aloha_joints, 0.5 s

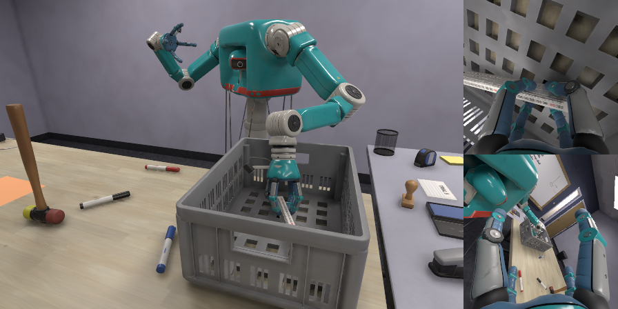R joints 40 32 -10 114 124 -76 46, 334 -81 1204, -36 93 -7, 93 36 9, 126, tips 0 -73 123, 72 0 123, 0 72 123, -72 0 123. L joints -16 50 18 93 -143 78 -76, 280 678 794, 15 30 -94, 44 -87 -21, 24, tips 0 17 122, 18 0 123, 0 -20 123, -20 0 123. Torso joints 484. Camera 616 1168 1169, -35 -86 -36, -92 38 -2
[-0.273, 0.873, 0.310, 1.632, -2.494, 1.359, -1.330, 0.19, 0.000, 0.017, 0.122, 0.018, 0.000, 0.123, 0.000, -0.020, 0.123, -0.020, 0.000, 0.123, 0.697, 0.551, -0.175, 1.997, 2.172, -1.325, 0.796, 1.00, 0.000, -0.073, 0.123, 0.072, 0.000, 0.123, 0.000, 0.072, 0.123, -0.072, 0.000, 0.123, 0.484]

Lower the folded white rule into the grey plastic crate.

[-0.282, 0.888, 0.321, 1.655, -2.478, 1.384, -1.320, 0.59, 0.000, 0.047, 0.123, 0.046, 0.000, 0.123, 0.000, -0.047, 0.123, -0.047, 0.000, 0.123, 0.697, 0.551, -0.175, 1.997, 2.172, -1.325, 0.796, 1.00, 0.000, -0.073, 0.123, 0.072, 0.000, 0.123, 0.000, 0.072, 0.123, -0.072, 0.000, 0.123, 0.484]
